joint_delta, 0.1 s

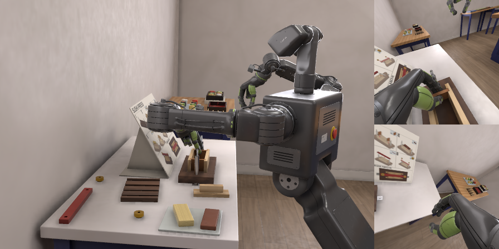R joints 120 80 -89 126 -99 91 -121, 401 -339 233, 1 3 -100, 97 -26 0, 22, tips 15 28 124, 24 65 126, 7 65 125, -10 40 66, -22 39 60. L joints 91 24 -99 86 120 -43 -4, 462 -64 73, -37 -24 -90, -50 87 -2, 6, tips 15 -35 125, 24 -56 126, 6 -57 126, -10 -43 56, -22 -41 51. Torso joints 382. Base. Camera -461 1305 528, 57 -79 -21, -81 -59 2

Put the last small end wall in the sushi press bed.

R504497503496505505498499t500500500i500500500m500500500r500500500l500500500 L521500487503521503498509t500505500i500494500m500494500r500501502l500500501 T496 B500500500
